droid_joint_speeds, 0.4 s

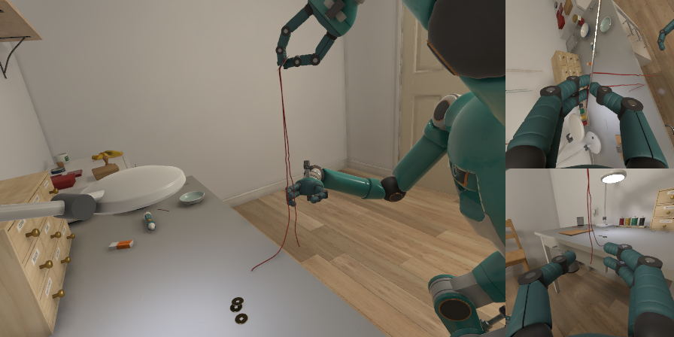R joints 57 24 -3 95 108 -68 24, 532 4 55, 3 100 6, 100 -3 0, 40, tips 0 -29 145, 12 28 146, -12 28 146. L joints 157 75 -63 112 -94 97 -100, 520 146 422, 79 -10 -60, -61 -21 -77, 0, tips 0 6 144, 12 -4 147, -12 -5 146. Torso joints 270. Camera 418 726 395, 31 -90 -30, -95 -29 -13

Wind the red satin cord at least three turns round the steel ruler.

[0.04, -0.13, -0.11, -0.10, -0.10, 0.08, -0.09, 0.68, 0.000, 0.000, 0.000, 0.000, 0.000, 0.000, 0.000, 0.000, 0.000, 0.00, 0.00, 0.00, 0.00, 0.00, 0.00, 0.00, 1.00, 0.000, 0.000, 0.000, 0.000, 0.000, 0.000, 0.000, 0.000, 0.000, 0.000]
